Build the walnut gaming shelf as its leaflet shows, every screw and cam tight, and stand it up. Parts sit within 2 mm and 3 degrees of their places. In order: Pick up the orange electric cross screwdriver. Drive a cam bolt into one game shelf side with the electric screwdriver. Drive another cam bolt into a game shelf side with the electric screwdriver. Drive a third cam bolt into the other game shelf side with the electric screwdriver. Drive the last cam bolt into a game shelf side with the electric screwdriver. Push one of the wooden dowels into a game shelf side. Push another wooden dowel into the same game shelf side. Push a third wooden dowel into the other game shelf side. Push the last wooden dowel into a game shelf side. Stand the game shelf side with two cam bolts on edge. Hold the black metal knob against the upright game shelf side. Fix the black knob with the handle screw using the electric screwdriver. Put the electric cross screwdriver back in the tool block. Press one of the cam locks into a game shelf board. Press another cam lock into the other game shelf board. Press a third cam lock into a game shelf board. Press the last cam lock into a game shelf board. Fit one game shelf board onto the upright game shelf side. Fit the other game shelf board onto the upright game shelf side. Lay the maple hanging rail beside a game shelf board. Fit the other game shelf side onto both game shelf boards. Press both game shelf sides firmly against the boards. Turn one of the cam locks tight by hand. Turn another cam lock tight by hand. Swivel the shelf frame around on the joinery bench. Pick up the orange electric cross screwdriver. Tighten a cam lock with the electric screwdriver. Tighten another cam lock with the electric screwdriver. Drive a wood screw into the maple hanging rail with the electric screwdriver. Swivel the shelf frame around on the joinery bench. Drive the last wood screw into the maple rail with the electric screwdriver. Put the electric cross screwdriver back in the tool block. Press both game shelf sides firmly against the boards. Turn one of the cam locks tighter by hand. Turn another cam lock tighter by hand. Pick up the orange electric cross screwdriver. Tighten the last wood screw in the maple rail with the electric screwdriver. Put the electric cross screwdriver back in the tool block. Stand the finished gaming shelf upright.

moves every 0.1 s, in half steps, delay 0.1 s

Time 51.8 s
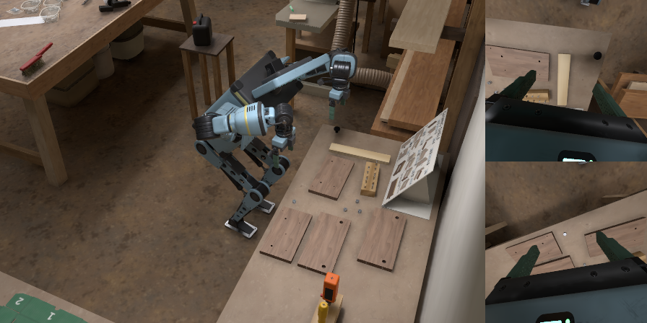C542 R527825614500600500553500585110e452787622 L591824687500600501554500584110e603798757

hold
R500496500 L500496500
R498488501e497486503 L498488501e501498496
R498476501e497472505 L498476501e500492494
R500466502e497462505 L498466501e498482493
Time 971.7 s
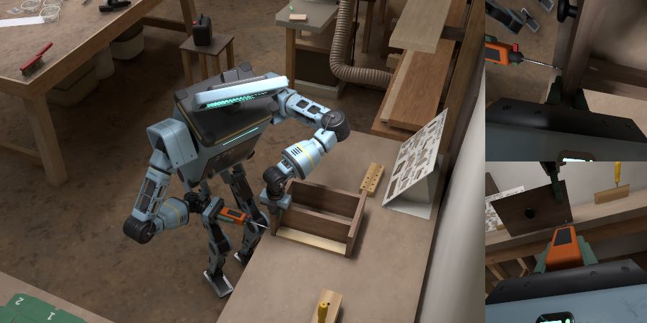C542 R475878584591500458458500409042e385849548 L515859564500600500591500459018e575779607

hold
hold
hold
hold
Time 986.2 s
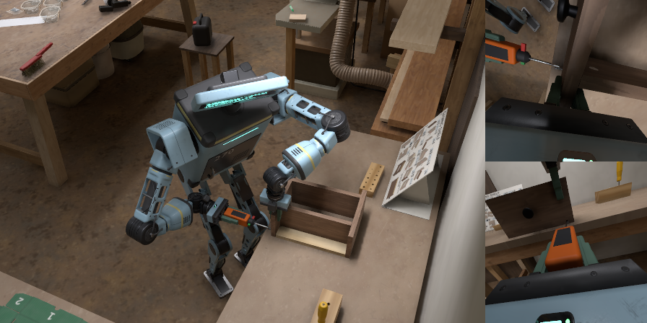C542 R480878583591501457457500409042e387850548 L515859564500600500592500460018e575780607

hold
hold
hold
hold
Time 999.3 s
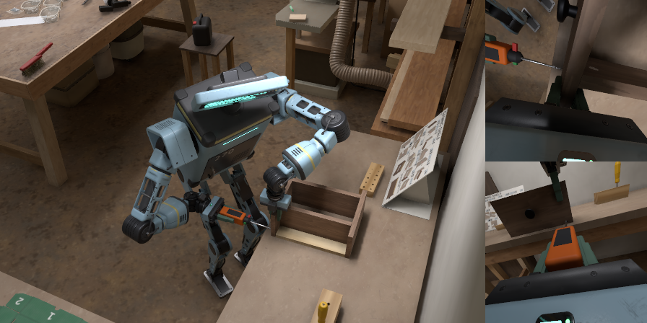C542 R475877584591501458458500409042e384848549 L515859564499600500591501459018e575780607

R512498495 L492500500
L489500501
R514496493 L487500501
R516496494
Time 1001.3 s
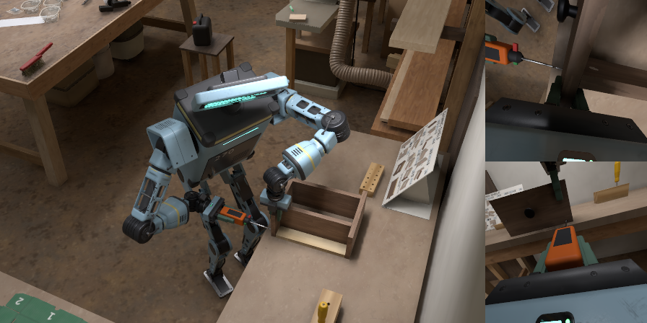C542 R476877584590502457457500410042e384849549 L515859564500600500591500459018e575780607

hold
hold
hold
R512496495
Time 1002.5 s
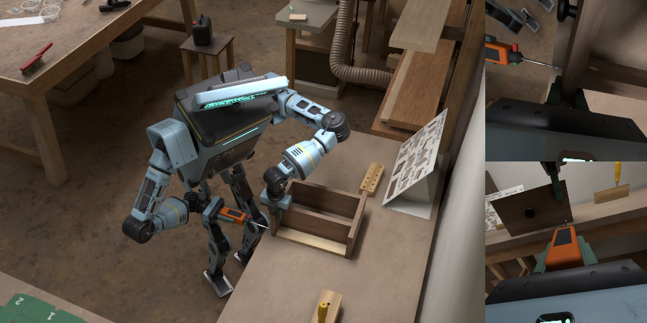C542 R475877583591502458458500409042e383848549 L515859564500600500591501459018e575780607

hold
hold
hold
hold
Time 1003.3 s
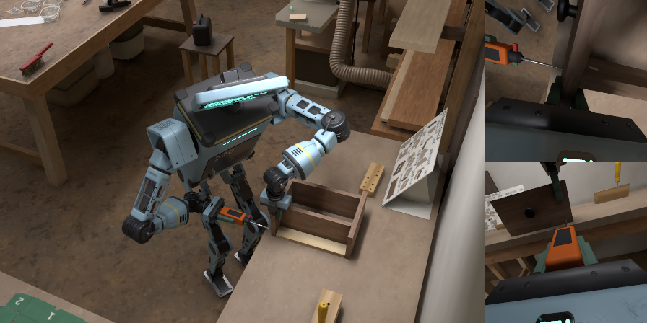C542 R475877583591502458458500409042e383848549 L515859564499600500591501459018e575780607

hold
hold
hold
hold
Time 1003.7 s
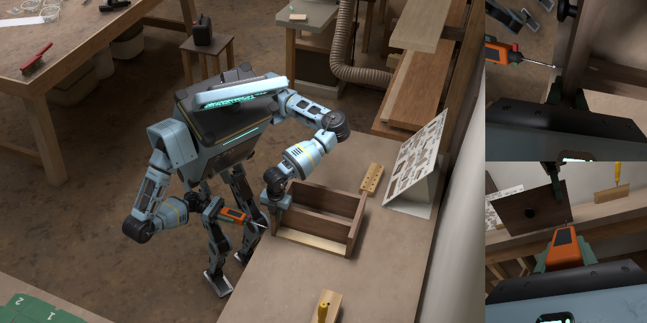C542 R475877583591502458458500409042e383848549 L515859564499600500591500459018e575780607

hold
hold
hold
hold
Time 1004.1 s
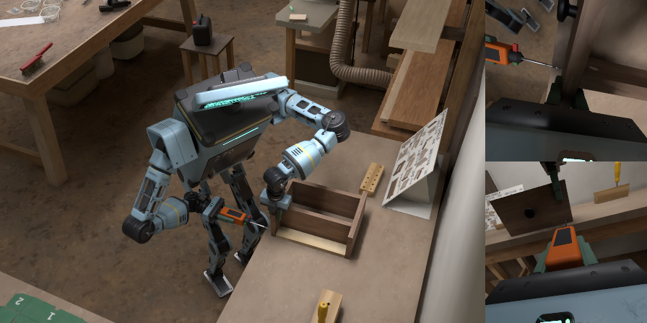C542 R475877583591502458458500409042e383848549 L515859564499600500591501459018e575780607

hold
hold
hold
hold
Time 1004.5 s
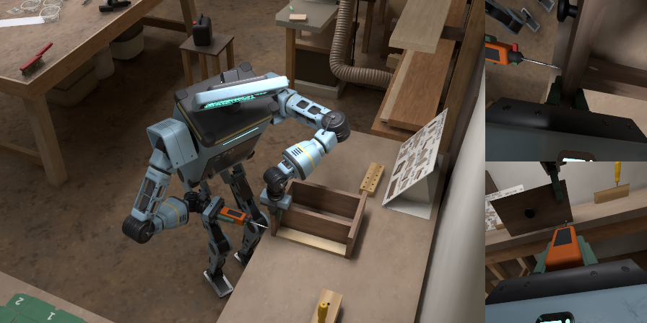C542 R475877583591502458458500409042e383848549 L515859564499600500591501459018e575780607

hold
hold
hold
hold
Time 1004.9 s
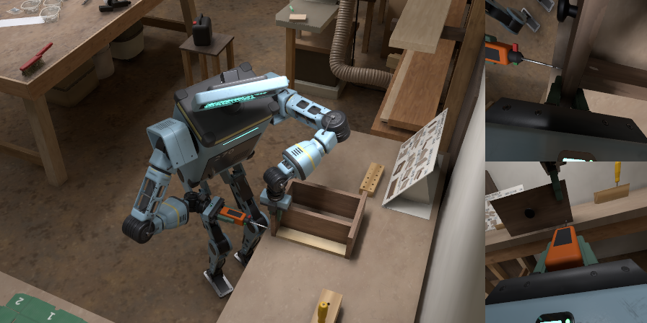C542 R475877583591502458458500409042e383848549 L515859564499600500591501459018e575780607

hold
hold
hold
hold
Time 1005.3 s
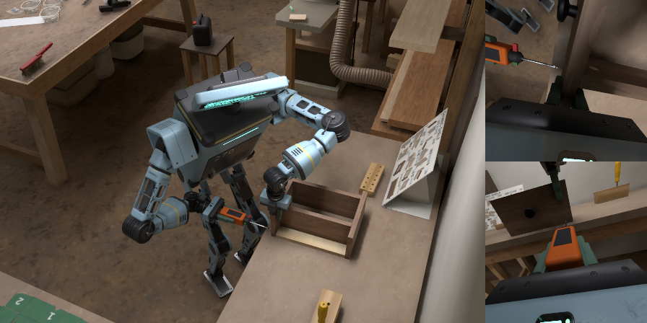C542 R475877583591502458458500409042e383848549 L515859564499600500591501459018e575780607

hold
hold
hold
hold
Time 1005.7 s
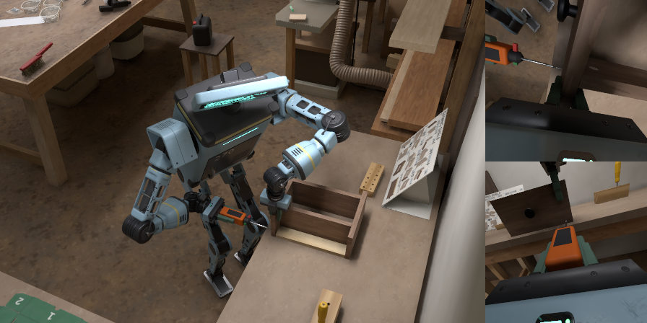C542 R475877583591502458458500409042e383848549 L515859564499600500591500459018e575780607

hold
hold
hold
hold
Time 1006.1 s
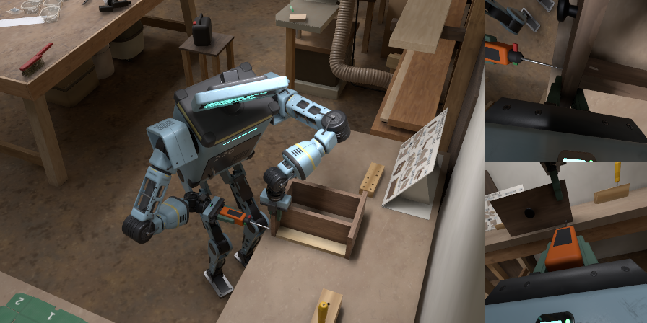C542 R475877583591502458458500409042e383848549 L515859564499600500591501459018e575780607

hold
hold
hold
hold
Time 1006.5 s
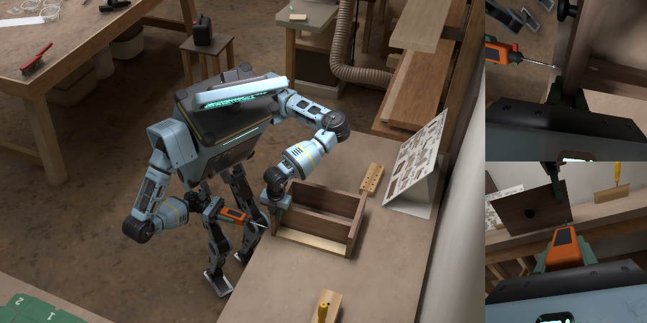C542 R475877583591502458458500409042e383848549 L515859564499600500591501459018e575780607

hold
hold
hold
hold
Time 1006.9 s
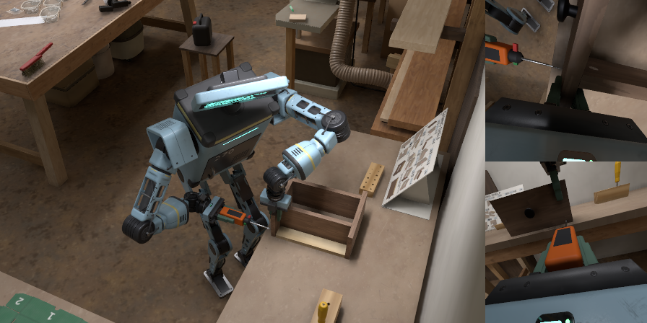C542 R475877583591502458458500409042e383848549 L515859564499600500591500459018e575780607

hold
hold
hold
hold
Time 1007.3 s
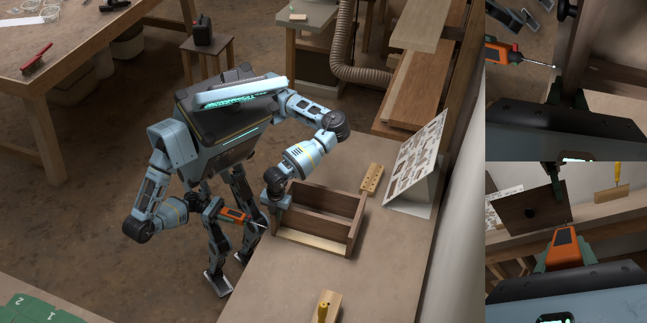C542 R475877583591502458458500409042e383848549 L515859564499600500591500459018e575780607

hold
hold
hold
hold
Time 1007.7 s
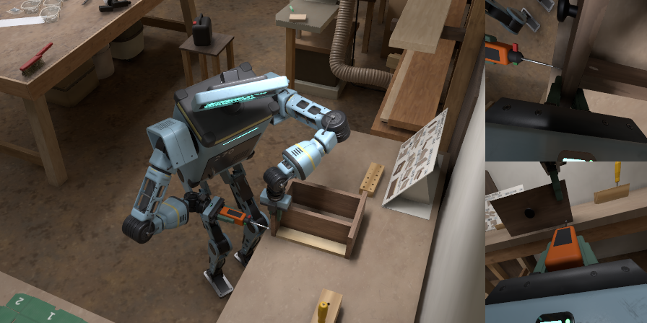C542 R475877583591502458458500409042e383848549 L515859564499600500591501459018e575780607

hold
hold
hold
hold
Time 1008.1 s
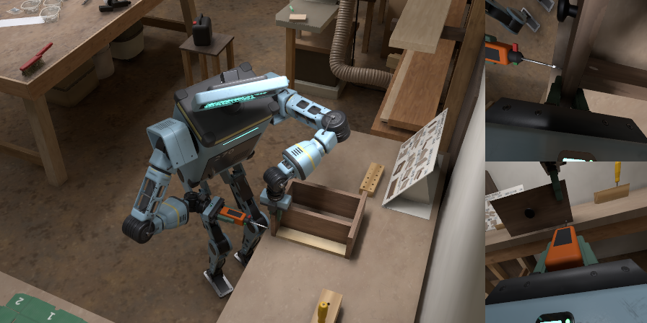C542 R475877583591502458458500409042e383848549 L515859564499600500591500459018e575780607

hold
hold
hold
hold
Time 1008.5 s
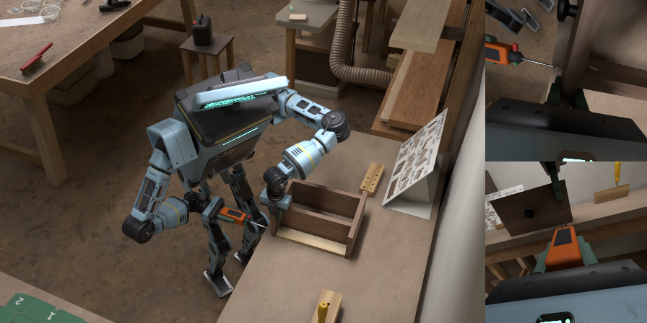C542 R475877583591502458458500409042e383848549 L515859564499600500591500459018e575780607

hold
hold
hold
R504498501
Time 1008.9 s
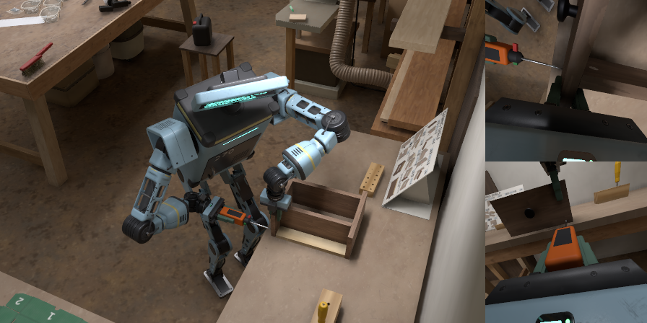C542 R475877583591502458458500409042e383848549 L515859564499600500591501459018e575780607

L496500499
R503498505
R502500507
R500500508 L498500500
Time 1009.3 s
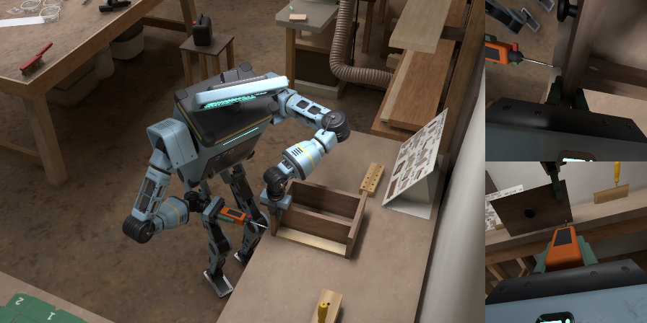C542 R476877584590501457457500410042e384849549 L515859564499600500591501459018e575780607

R498498510
R495498511
R495500511
hold
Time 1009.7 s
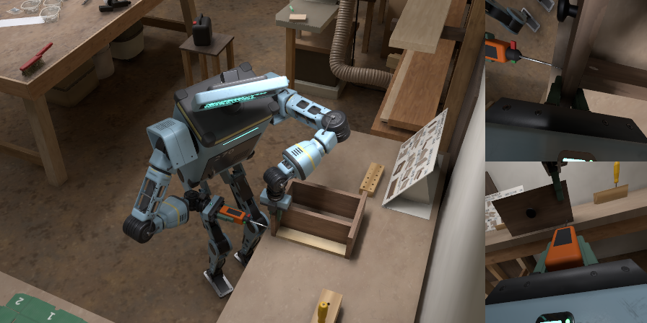C542 R475877586591501458458500409042e384850550 L515859564499600500591501459018e575780607

R498500501
hold
hold
hold
R488496505e500498498 L498498500
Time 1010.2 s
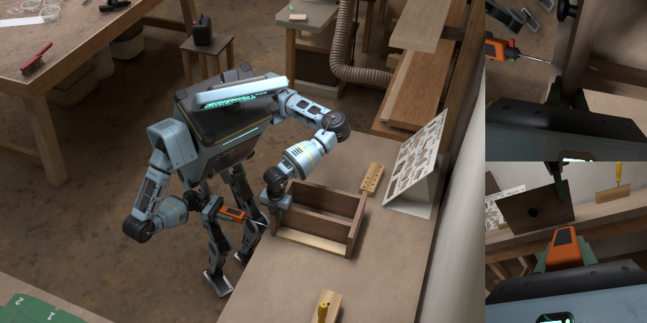C542 R475877586591501458458500409042e383849550 L515859564499600500591501459018e575780607

R475494510 L498498500500502498522
R463494516
R458494520
R465494518
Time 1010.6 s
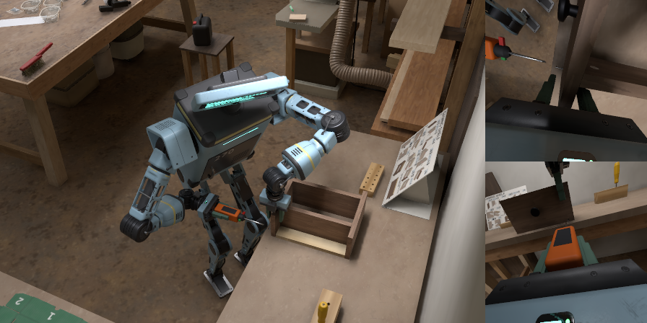C542 R468876589591501458458500409042e381848550 L514859564500600500591500458040e575780607

R479496511
R491498504
R498498501
hold
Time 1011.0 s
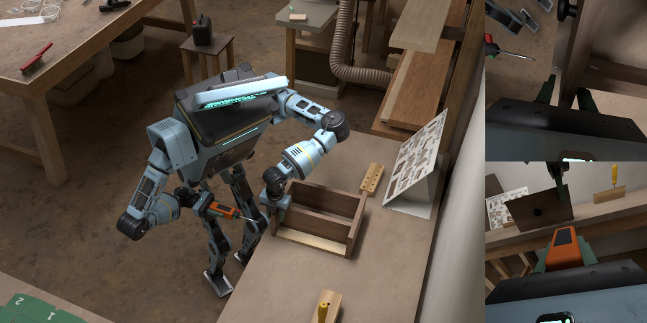C542 R464876591591501458458500409042e378847552 L514859564500600500591500458040e574780607

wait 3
L498500500
L498500501
L498500501
hold
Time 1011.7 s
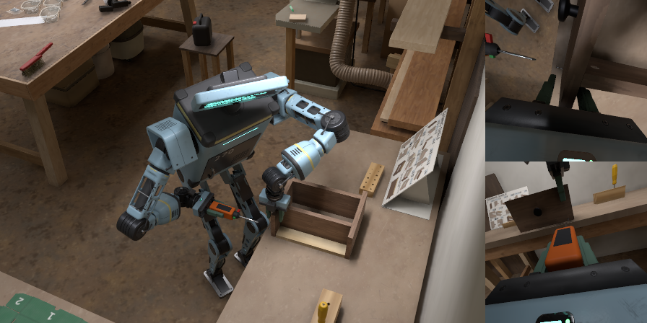C542 R464876591591501458458500409042e378847552 L514859564500600500591500458040e574780607

hold
R500508482513506497500 L500486500
R502518459528514497500 L502470500
R504528435543522494500e504490484 L502450500e504466509
R506534419556528491500 L502434500e503458511
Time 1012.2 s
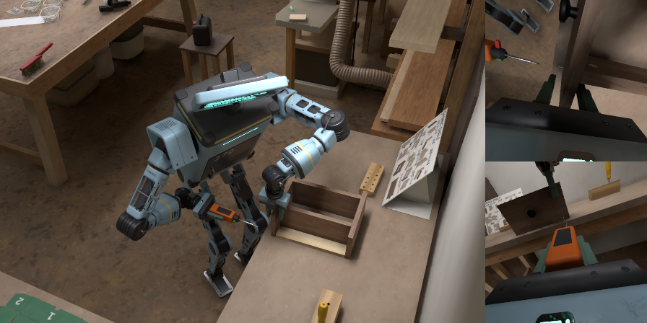C542 R465879585588506452452513413042e378846550 L514854564500600500591500458040e575776608

R505534413560532490500 L502430500e501458513
R501532414559534488500 L502438500
R501526414555538485500 L502454500
R501520414552540482500 L502472500
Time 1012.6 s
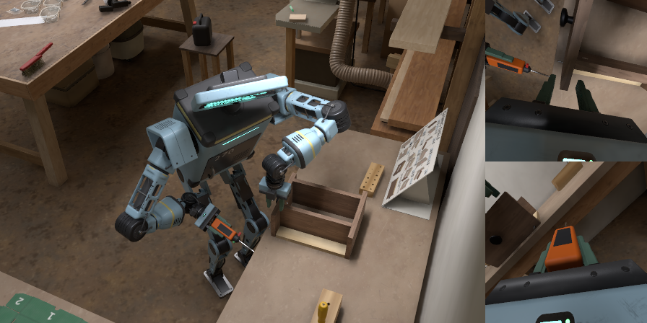C542 R465886565574525438436551443042e377842546 L515840564500600500591500458040e575769610

R500512416548544479500 L500488500
R500506418547546477500
R499500421545546476500e507484481
R500496426541548475500
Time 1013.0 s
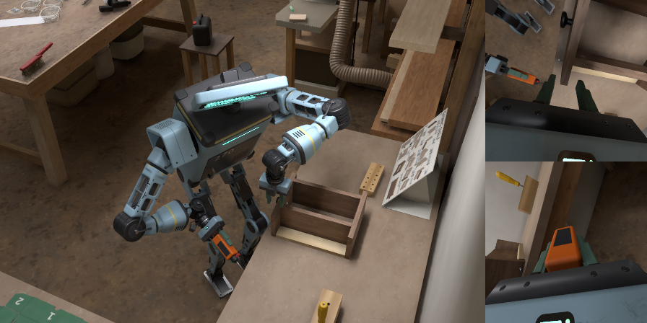C542 R466889547556541428434574491042e378838543 L515838564500600500591500458040e575768611

R499490430538550472500
R498486434536550472500
R497480437534552471500
R498476442532552471500
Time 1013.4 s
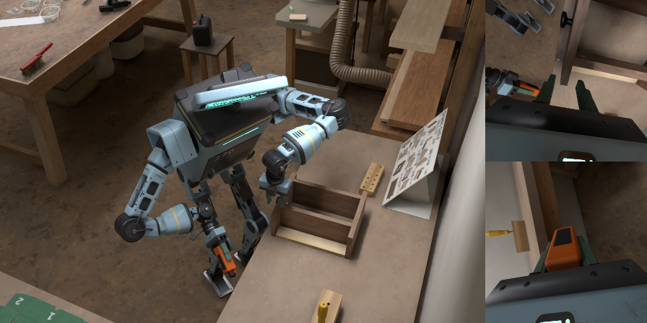C542 R466888533538552424452582531042e379837541 L515838564500600500591500458040e575768611

R496472450532554471500e515492483
R493470453530556470500e516492483
R492466459526556469500e516496487
R491464463524556469500
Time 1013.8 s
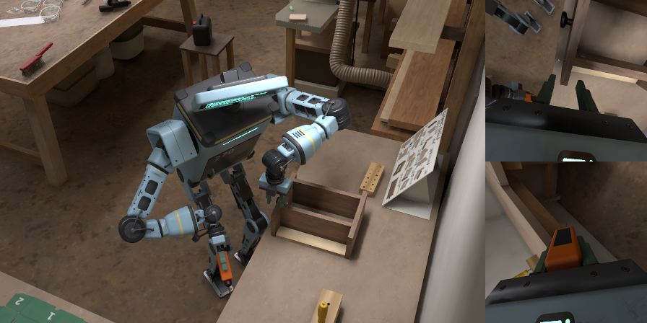C542 R464881519517566427496575566042e383835537 L515838564500600500591500458040e575768611

R490462467524558471500 L500500500
R489462470521558472500
R487460476519560474500
R486456480519560474500
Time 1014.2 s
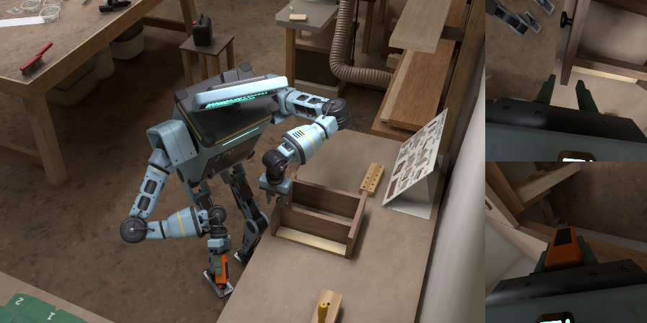C542 R462873512501576436543558569042e387837536 L515838564500600500591500458040e575768611

R485454484519560474500e522504493
R487454486517562473500e522490485
R488452489515562475500e515456465
R488448489512562476500e506426450
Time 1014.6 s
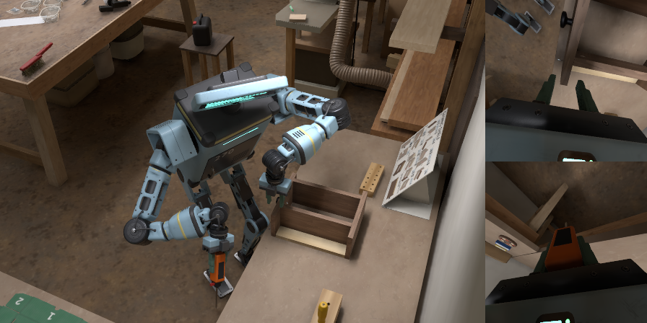C542 R459863509490586450581537547042e391833532 L515838564500600500591500458040e575768611

R488446491514564477500e501418455
R489444495514564477500e498424467
R488442497512564478500e496432474
R488442497512564478500e494442482
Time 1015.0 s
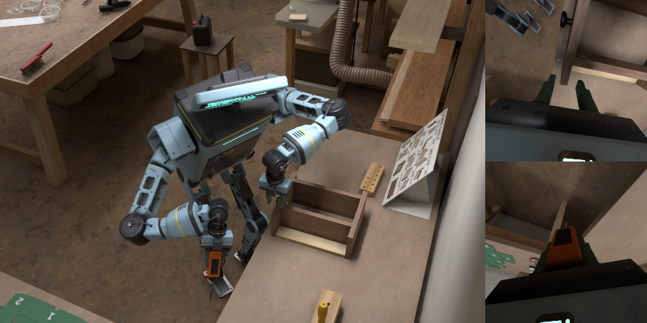C542 R457852507484593466598518504042e390817524 L515838564500600500591500458040e575768611

R492438498514564479500e491444485
R494434500514564479500e486440488
R493432502514566479500e483436492
R495432505514564479500e480436497
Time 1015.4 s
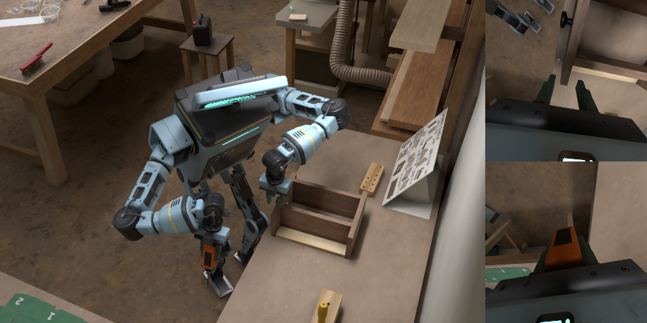C542 R455838507487598483590505457042e388804521 L515838564500600500591500458040e575768611

R495432505515562479500e477436502
R497434505515556481500e478442505
R497452503510542486500e482458506
R498468501506526491500e488468505
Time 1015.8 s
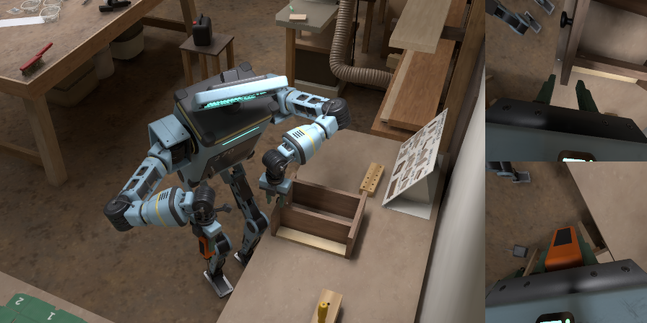C542 R454824507497600497563500422042e383792522 L515838564500600500591500458040e575768611

R500484502503512497500
hold
hold
hold
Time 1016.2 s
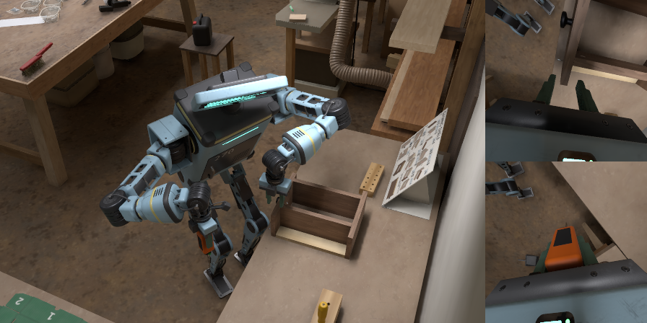C542 R454821508499600500556500417042e382790522 L515838564500600500591500458040e575768611

B500500501
B503499508
B508498521
B513497535
